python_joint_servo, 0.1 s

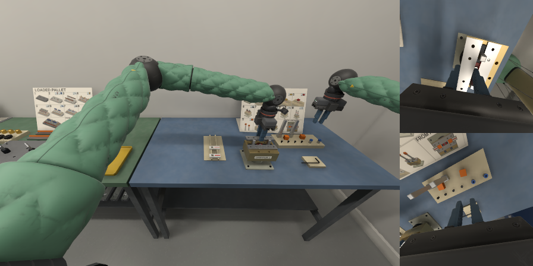R joints 97 53 -91 82 -87 94 -151, 889 -456 181, 0 0 -100, -1 -100 0, 18. L joints 104 12 -103 94 103 -79 1, 735 -155 140, 0 1 -100, -98 -21 0, 29. Torso joints 620. Base. Camera 151 15 545, 79 19 -58, 23 -97 -1
right.servo_j([1.686, 0.931, -1.593, 1.426, -1.523, 1.647, -2.639])
right.gripper.move(0.018)
left.servo_j([1.819, 0.217, -1.802, 1.644, 1.791, -1.381, 0.020])
left.gripper.move(0.029)
torso.move(0.620)
base.move(0.000, 0.000, 0.000)

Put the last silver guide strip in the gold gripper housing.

left.servo_j([1.813, 0.220, -1.803, 1.651, 1.784, -1.371, 0.026])
left.gripper.move(0.000)
